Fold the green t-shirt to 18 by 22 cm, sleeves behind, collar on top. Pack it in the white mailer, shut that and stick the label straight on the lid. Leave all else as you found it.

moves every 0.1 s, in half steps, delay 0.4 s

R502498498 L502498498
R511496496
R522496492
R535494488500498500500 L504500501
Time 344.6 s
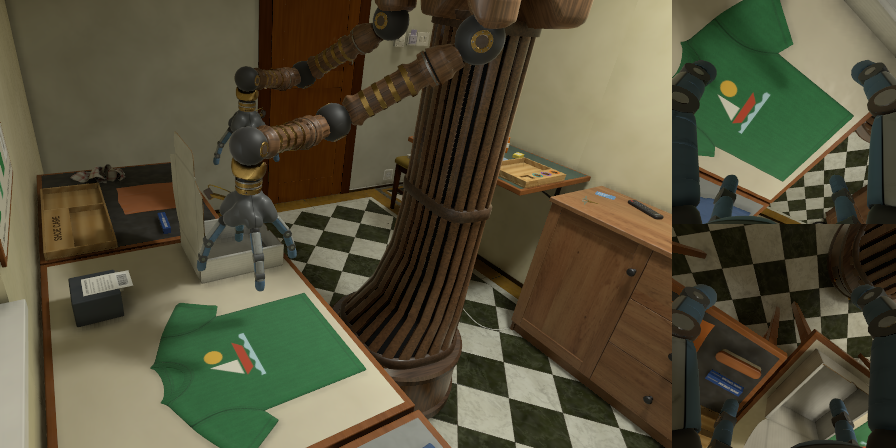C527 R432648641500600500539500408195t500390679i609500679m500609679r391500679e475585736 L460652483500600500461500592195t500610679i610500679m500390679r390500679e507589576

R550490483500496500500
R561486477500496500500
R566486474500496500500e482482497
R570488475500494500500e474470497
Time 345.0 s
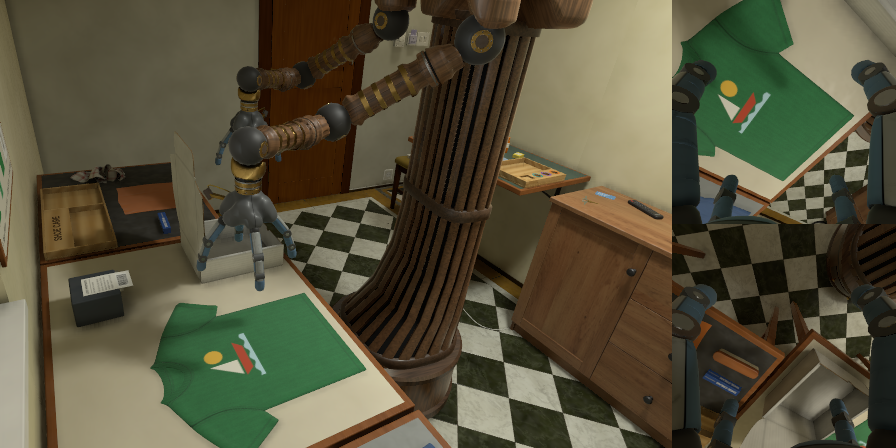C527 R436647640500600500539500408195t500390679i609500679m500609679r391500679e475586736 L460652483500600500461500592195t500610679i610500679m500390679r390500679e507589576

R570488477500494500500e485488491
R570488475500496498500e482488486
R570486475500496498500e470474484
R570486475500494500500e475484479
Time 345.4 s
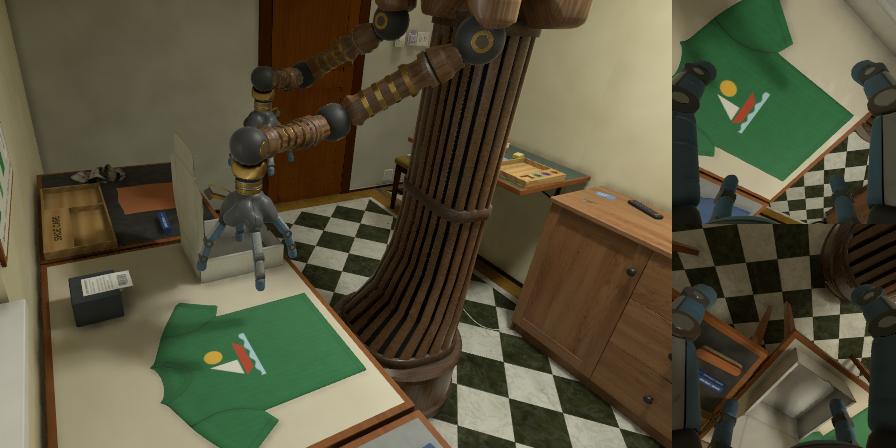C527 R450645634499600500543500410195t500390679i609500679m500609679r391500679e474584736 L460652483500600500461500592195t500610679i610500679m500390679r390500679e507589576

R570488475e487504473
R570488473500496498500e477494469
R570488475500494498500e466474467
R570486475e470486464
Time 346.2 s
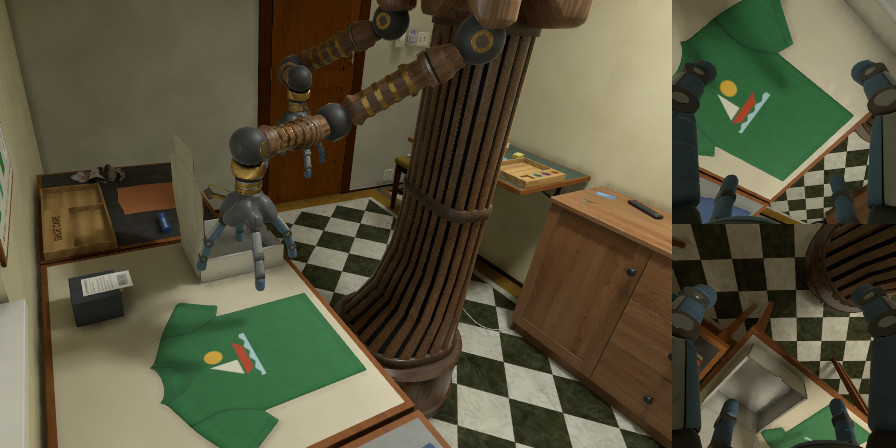C527 R480640624499600500548500412195t500390679i609500679m500609679r391500679e464579726 L460652483500600500461500592195t500610679i610500679m500390679r390500679e507589576

R537494487
R522496492
hold
hold
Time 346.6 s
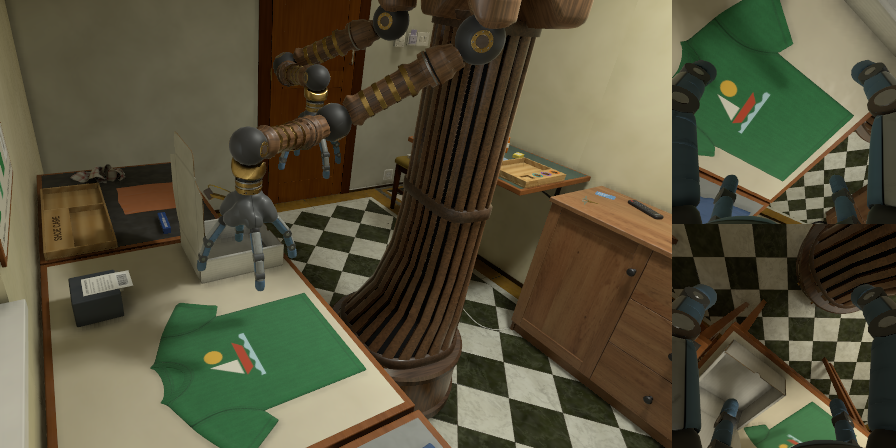C527 R493638619499600500551501414195t500390679i609500679m500609679r391500679e458577716 L460652483500600500461500592195t500610679i610500679m500390679r390500679e507589576

R502498500
hold
hold
R506498499
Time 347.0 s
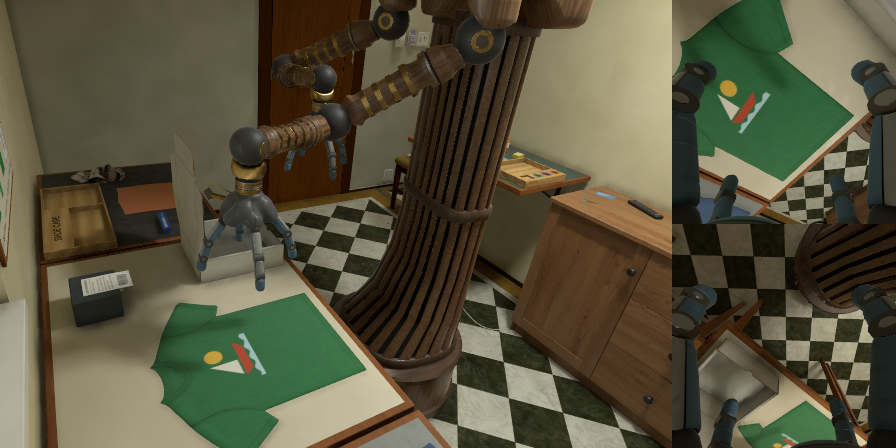C527 R495637618500600500552500414195t500390679i609500679m500609679r391500679e458578714 L460652483500600500461500592195t500610679i610500679m500390679r390500679e507589576

hold
R504498499
R502498498
hold
hold
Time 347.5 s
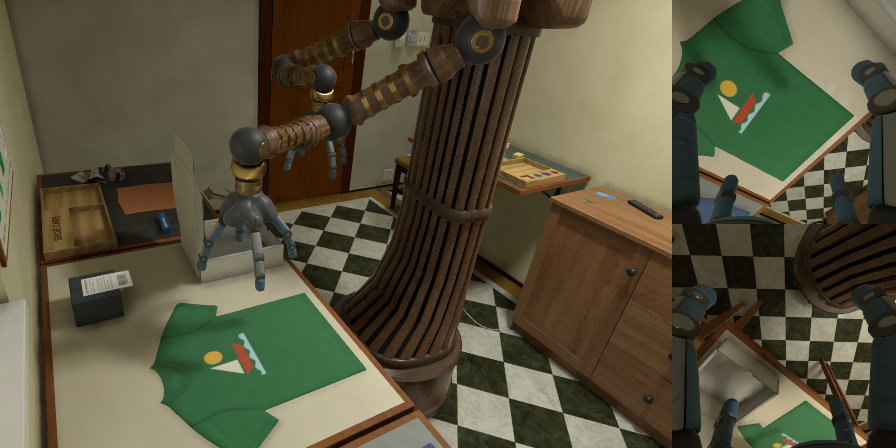C527 R496637618500600500552500414195t500390679i609500679m500609679r391500679e458578714 L460652483500600500461500592195t500610679i610500679m500390679r390500679e507589576

B503505500
B509514500
B515524500
B519533500
L502504490 B524541500
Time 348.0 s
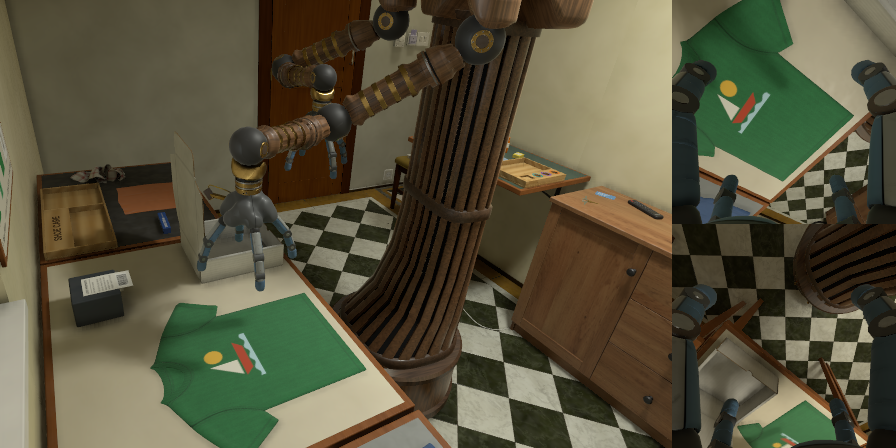C527 R496637617500600500552500414195t500390679i609500679m500609679r391500679e458578713 L460652482500600500461500592195t500610679i610500679m500390679r390500679e507589575

B528546500
B531551500
B532554500
B533555499
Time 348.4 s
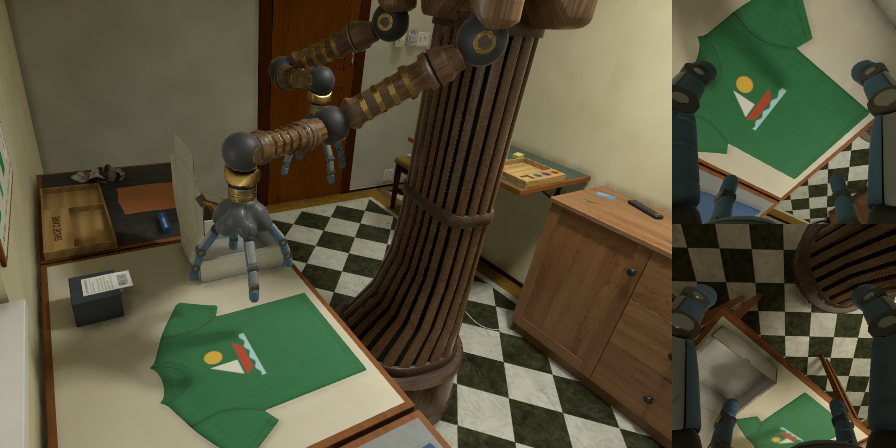C527 R493637601500600500552500414195t500390679i609500679m500609679r391500679e456578696 L458652466500600500461500592195t500610679i610500679m500390679r390500679e504589559

B534555500
B533555500
B531552500
B528547500
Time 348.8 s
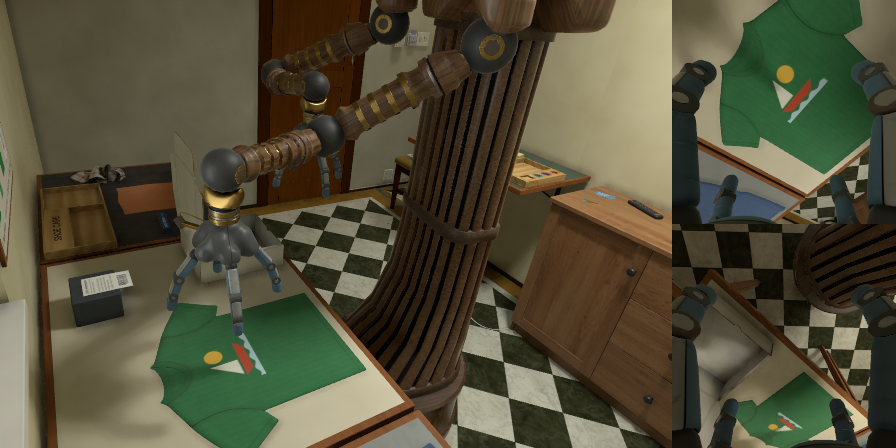C527 R489637574500600500552500414195t500390679i609500679m500609679r391500679e452578670 L454652439500600500461500592195t500610679i610500679m500390679r390500679e500589532

B525541500
B520534500
B515525500
B510516500
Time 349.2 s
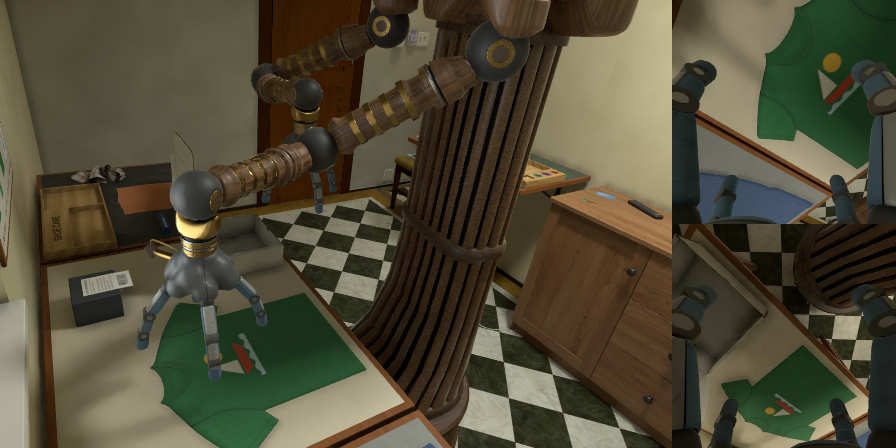C527 R485637547500600500551501414195t500390679i609500679m500609679r391500679e448578643 L450652412500600500461500592195t500610679i610500679m500390679r390500679e496589506

B505508500
hold
hold
hold
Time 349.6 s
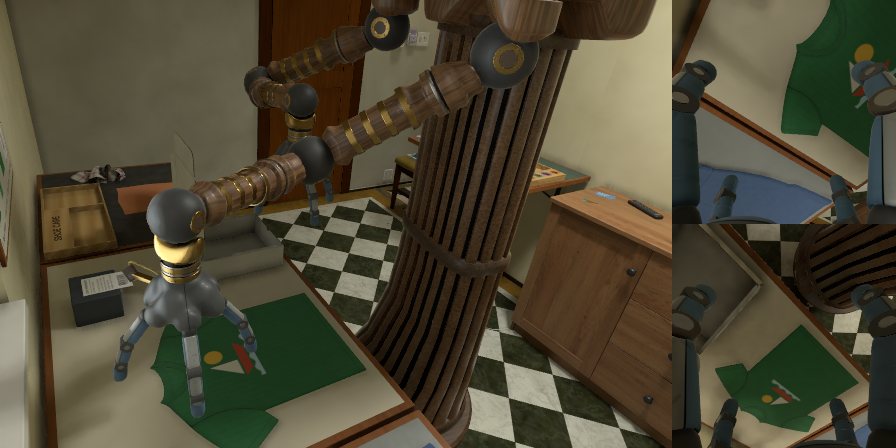C527 R484637533500600501551501414195t500390679i609500679m500609679r391500679e446578630 L448652398500600500461500592195t500610679i610500679m500390679r390500679e494589492

hold
hold
hold
hold
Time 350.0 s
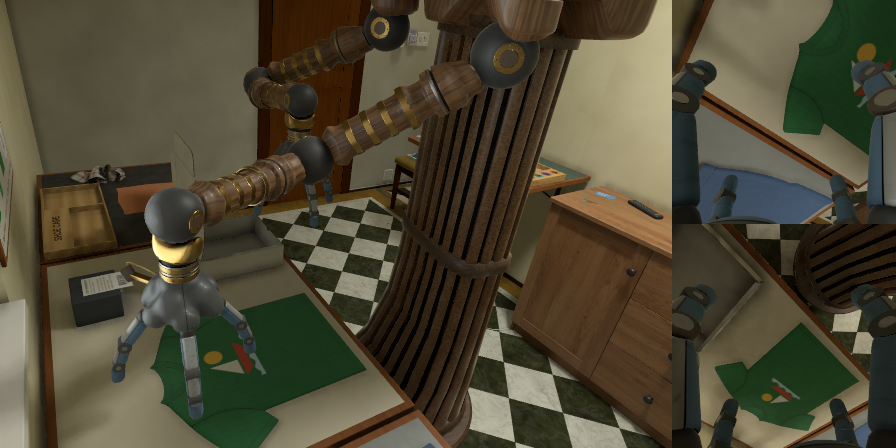C527 R484637534500600500552500414195t500390679i609500679m500609679r391500679e446578629 L448651399500600500461500592195t500610679i610500679m500390679r390500679e494589492

hold
hold
hold
hold
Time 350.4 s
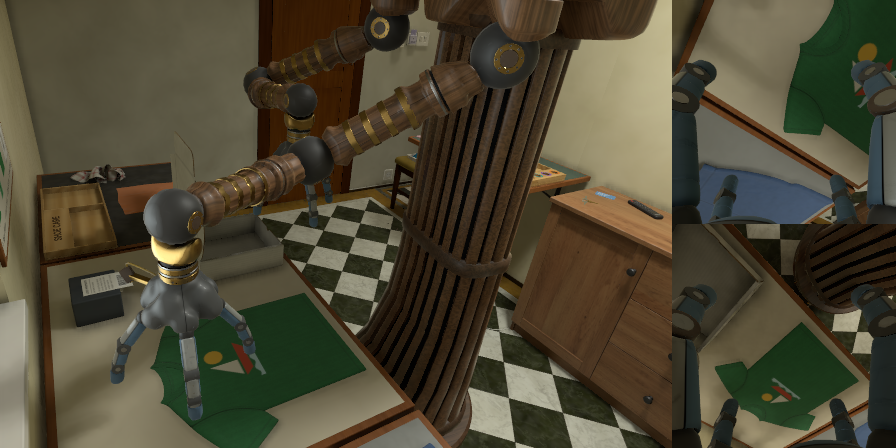C527 R483637533500600500551500414195t500390679i609500679m500609679r391500679e446578629 L448652398500600500461500592195t500610679i610500679m500390679r390500679e494589491

L500500500
L496500501502502502500
L493500503501504504500
L491502502503504505500e502504488
L487502504503504505500e505506485
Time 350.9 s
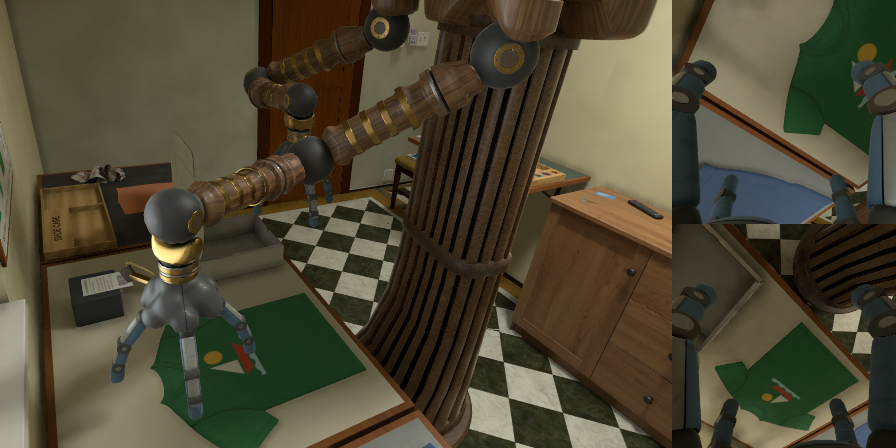C527 R483637533500600500551500414195t500390679i609500679m500609679r391500679e446578629 L448652398500600500461500592195t500610679i610500679m500390679r390500679e494589492

L484504507505504507500e503506486
L480504508504506509500e502506488
L478506510504508509500e503506484
L475504512506510509500e505506483
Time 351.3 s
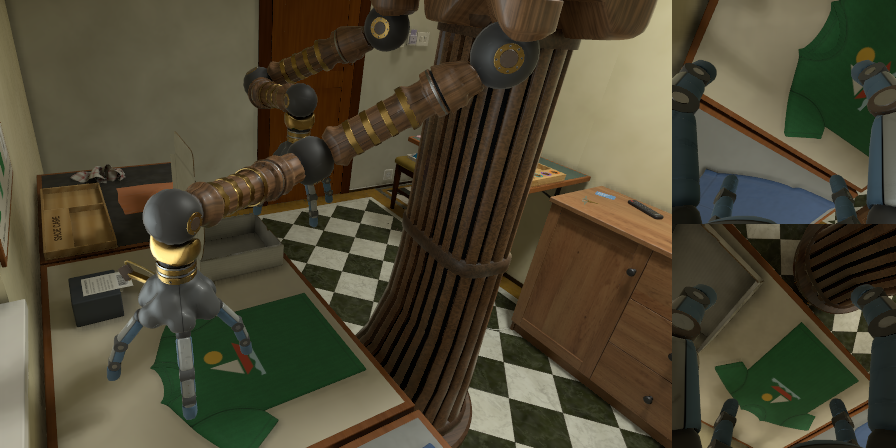C527 R483637533500600500551500414195t500390679i609500679m500609679r391500679e446578629 L445652399498600502464498593195t500610679i610500679m500390679r390500679e495590490

L475506514508510512500e506508481
L472506517508510512500e506508481
L472506521510510512500e508510481
L471506523510512514500e508512481
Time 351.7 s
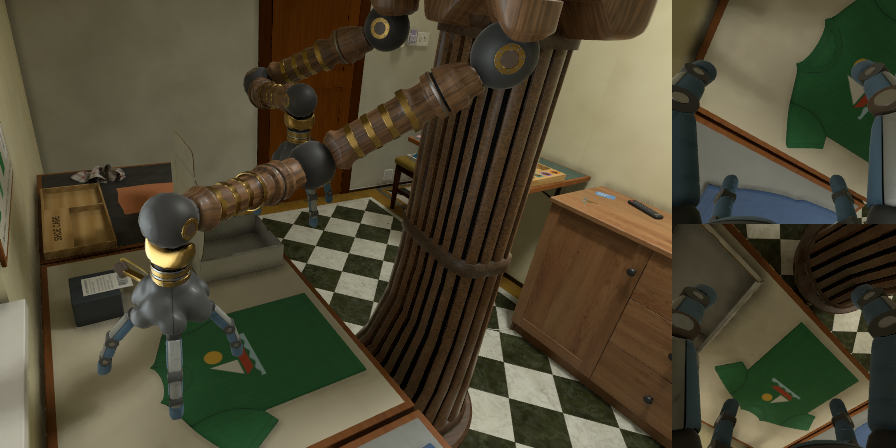C527 R483637533500600500551500414195t500390679i609500679m500609679r391500679e446578629 L440654401492600505469492595195t500610679i610500679m500390679r390500679e496592488

L471508523512514514500e508512477
L471506525512516514500e509510475
L472506527512516514500e511512476
L472506527513516517500e513514474
